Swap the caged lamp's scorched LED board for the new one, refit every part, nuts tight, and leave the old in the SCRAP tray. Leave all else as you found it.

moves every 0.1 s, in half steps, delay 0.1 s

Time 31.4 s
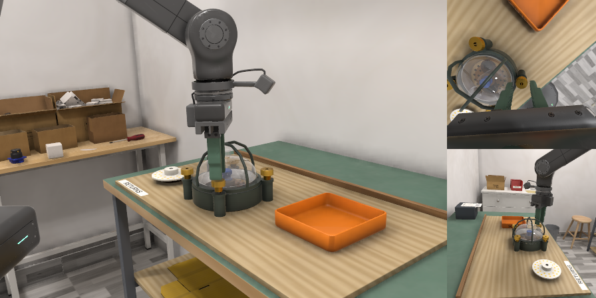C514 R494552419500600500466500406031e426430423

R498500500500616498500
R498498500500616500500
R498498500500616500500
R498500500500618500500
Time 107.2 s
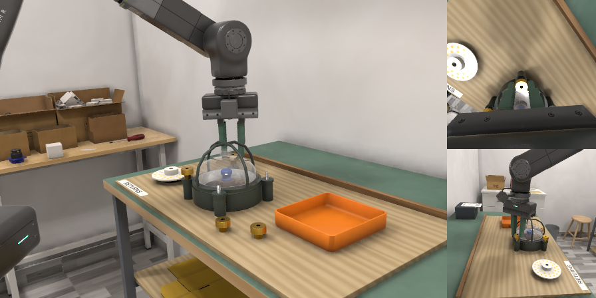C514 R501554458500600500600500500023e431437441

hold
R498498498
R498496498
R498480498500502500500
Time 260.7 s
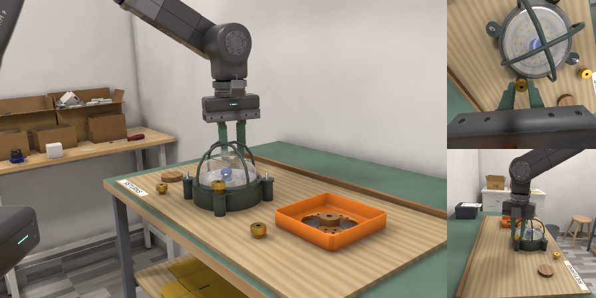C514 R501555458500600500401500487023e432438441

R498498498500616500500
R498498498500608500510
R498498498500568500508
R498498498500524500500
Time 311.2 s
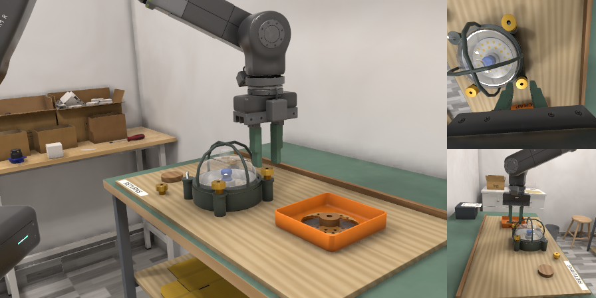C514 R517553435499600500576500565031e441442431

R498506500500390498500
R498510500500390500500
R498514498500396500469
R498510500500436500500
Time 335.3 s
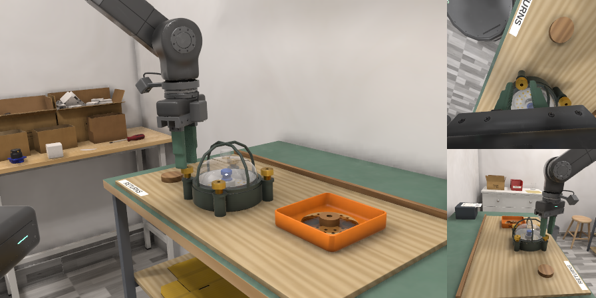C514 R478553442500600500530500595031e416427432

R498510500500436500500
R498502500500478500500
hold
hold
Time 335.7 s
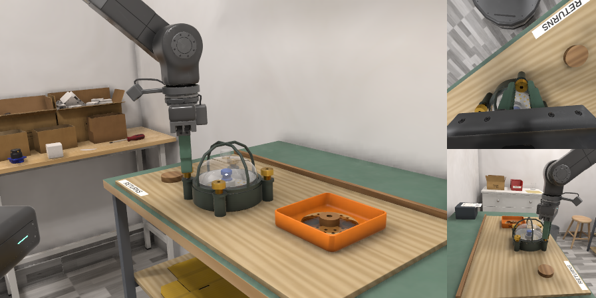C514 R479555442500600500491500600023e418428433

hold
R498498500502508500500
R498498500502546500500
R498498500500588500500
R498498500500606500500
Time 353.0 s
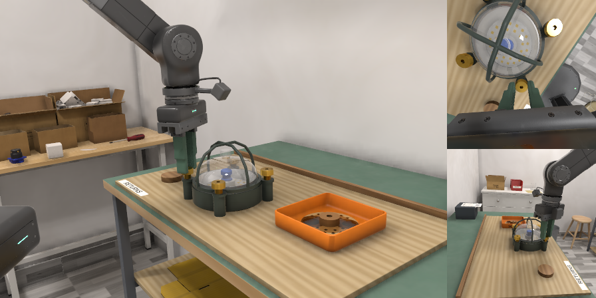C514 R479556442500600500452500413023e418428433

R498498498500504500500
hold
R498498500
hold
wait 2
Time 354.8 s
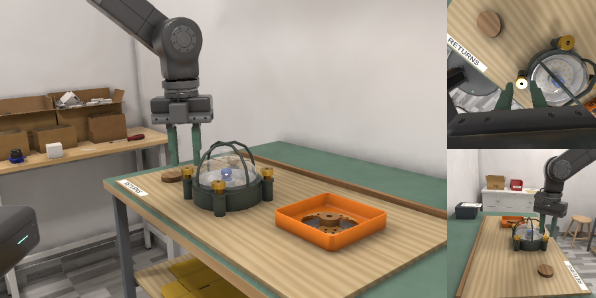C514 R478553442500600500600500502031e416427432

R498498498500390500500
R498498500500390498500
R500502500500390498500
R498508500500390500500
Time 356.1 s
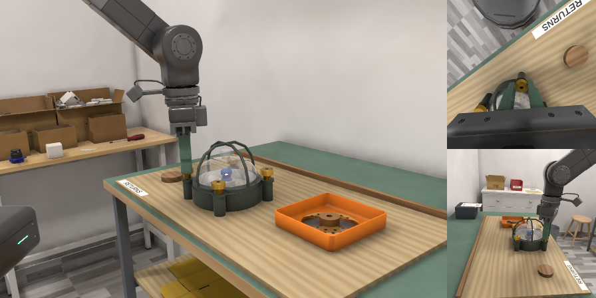C514 R478556442500600500491500600023e418428433

R498498500500588500500
R498498498500606500500
R498498498500610500500
R498498498500610500500
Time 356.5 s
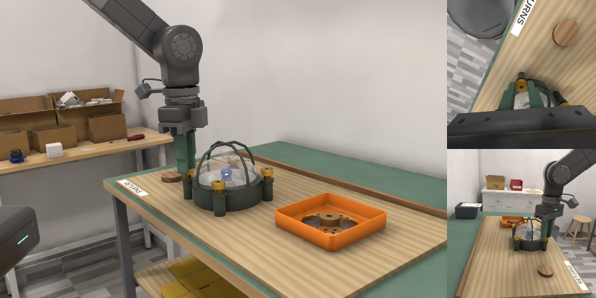C514 R478556442500600500553500585023e418428433

R498498498500610500500
R498498498500610500500
R498498498500610500500
R498498498500610500500
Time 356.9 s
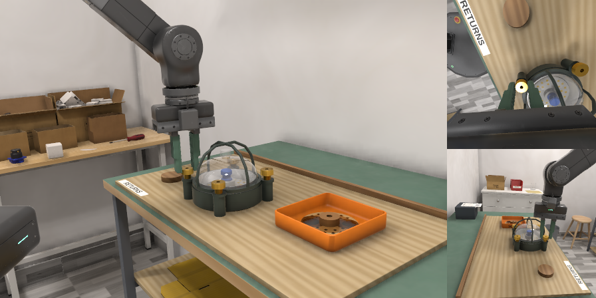C514 R478556442500600500598500518023e418428433

R498498498500610500500
R498498498500612500500
R498498498500612500500
R498498498500610500500
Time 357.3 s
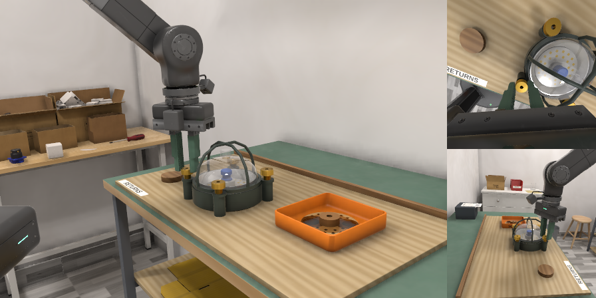C514 R479556442500600500579500439023e418428433

R498498498500610500500
R496498497500610500500
R496498497500610500500
R496498497500612500500
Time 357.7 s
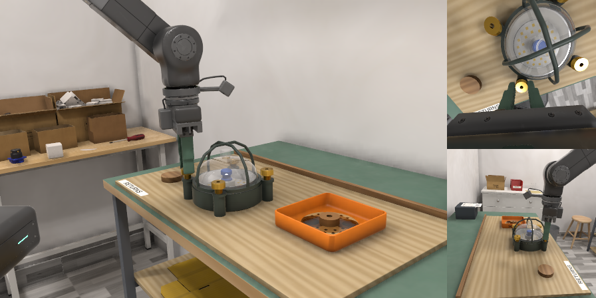C514 R479556442500600500518500402023e418428433

R498498498500604500500
R500498498500566500500
R498498498500526500500
hold
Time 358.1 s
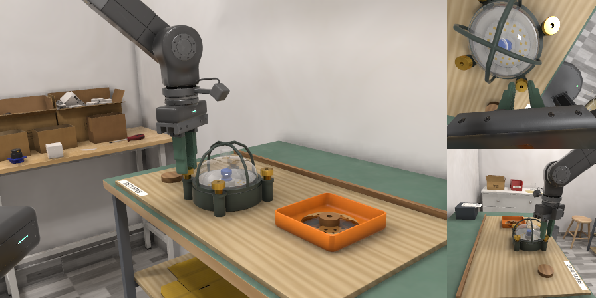C514 R479556442500600500451500413024e418428433

hold
R498498498500502500510
R498498498500500500508
R498498498500500500500
hold
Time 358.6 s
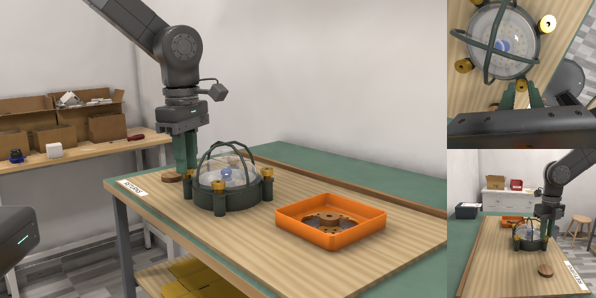C514 R479556442500600500450500413023e418428433

R498496500
R498480500
R498462500500498500500
R495442493500486500500
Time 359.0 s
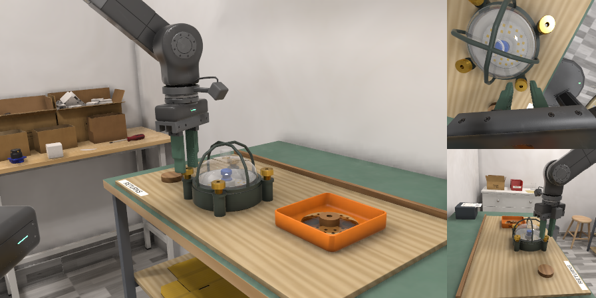C514 R479553442500600500450500413031e415426431

R494428487500468500540
R493414480500440500540
R490408478500416500540
R488404475500414500540
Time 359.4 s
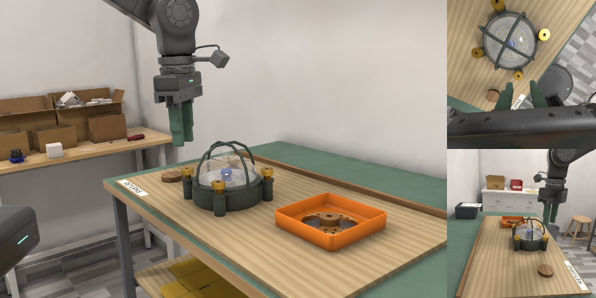C514 R478539440500600500474500404033e407422427

R490406476500422500540
R493428480500442500537
R494454487500464500500
R497478493500482500500
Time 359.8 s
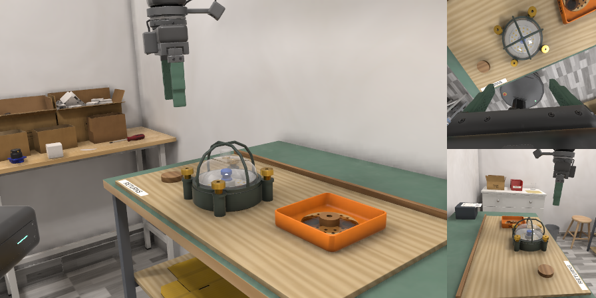C514 R476519435500600500532500405110e394418420

hold
hold
hold
hold
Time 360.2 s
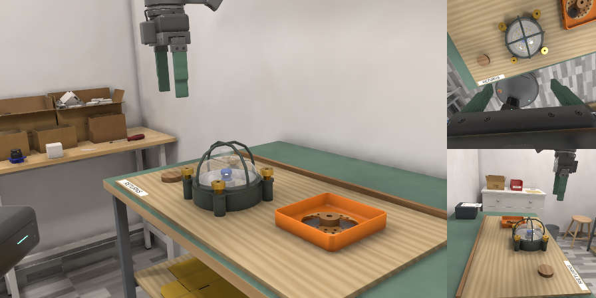C514 R476517434500600500537500407110e393418420

hold
R500502500
hold
hold
hold
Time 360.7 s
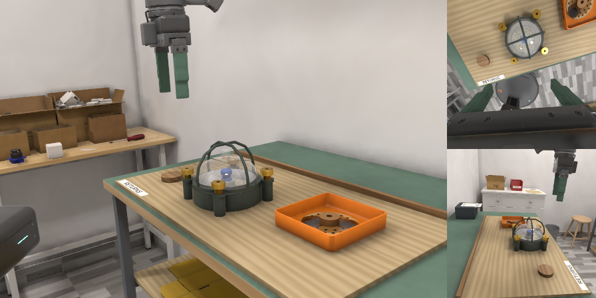C514 R476518434500600500537500407110e394418420

hold
hold
hold
hold
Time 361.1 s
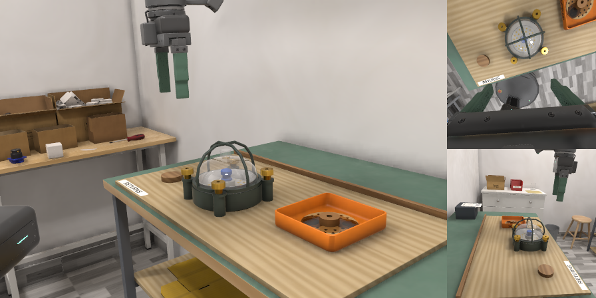C514 R476518434500600500537500407110e394418420

hold
hold
hold
hold
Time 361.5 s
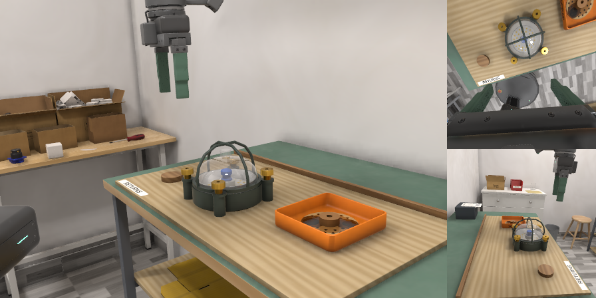C514 R476518434500600500537500407110e394418420

done
